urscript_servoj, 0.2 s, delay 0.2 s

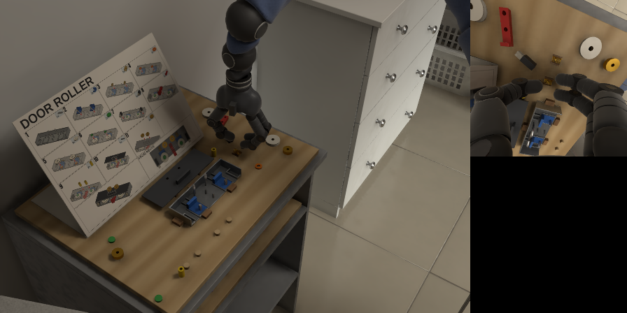R joints 20 126 -61 121 -43 13 -22, 292 -784 51, 0 0 -100, -54 84 0, 19, tips 0 -22 159, 15 20 160, -15 20 160. Torso joints 625. Base. Camera 956 56 1023, -44 -57 -69, -79 61 0
servoj([0.3486, 2.2062, -1.0671, 2.1056, -0.7471, 0.2233, -0.3791])
rq_move(222)
set_thumb([0.000, -0.022, 0.159])
set_index([0.015, 0.020, 0.160])
set_middle([-0.015, 0.020, 0.160])
set_torso([0.625])
set_base([0.000, 0.000, 0.0000])

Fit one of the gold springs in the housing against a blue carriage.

servoj([0.3486, 2.1814, -1.0888, 2.1030, -0.7297, 0.1897, -0.3722])
rq_move(223)
set_index([0.015, 0.020, 0.161])
set_base([0.000, 0.000, -0.0001])
